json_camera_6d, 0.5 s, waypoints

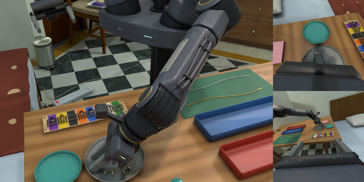R -275 -230 885, 45 73 -52, -89 35 -28, 110. L -98 170 624, -64 62 44, -1 -59 81, 24. Camera 523, 0 -81 -59
{"right": {"position": [-0.275, -0.230, 0.885], "rotation": [0.019, -0.587, -0.810, -0.894, 0.353, -0.277], "gripper": 0.110}, "left": {"position": [-0.098, 0.170, 0.624], "rotation": [-0.765, -0.516, -0.385, -0.013, -0.586, 0.810], "gripper": 0.024}}

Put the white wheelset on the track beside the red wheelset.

{"right": {"position": [-0.275, -0.230, 0.885], "rotation": [0.020, -0.587, -0.809, -0.894, 0.352, -0.277], "gripper": 0.110}, "left": {"position": [-0.098, 0.161, 0.618], "rotation": [-0.765, -0.515, -0.386, -0.013, -0.587, 0.810], "gripper": 0.022}}
